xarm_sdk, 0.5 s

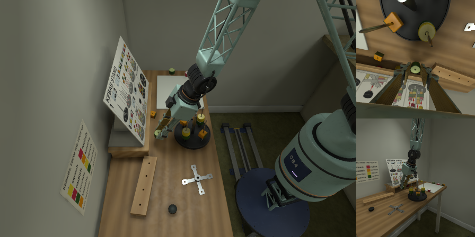R 708 -277 91, 43 -7 -90, 13 99 -1, 35. Base. Camera 821 286 874, -20 -61 -77, -96 26 5
arm.set_servo_cartesian([708.1, -277.4, 90.8, -179.4, 26.0, 172.7])
arm.set_gripper_position(171)
base.move(0.0, 0.0, 0.0)

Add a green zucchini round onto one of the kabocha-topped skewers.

arm.set_servo_cartesian([675.7, -285.1, 131.7, -180.2, 25.8, 187.1])
arm.set_gripper_position(127)
base.move(0.1, 0.2, 0.0)
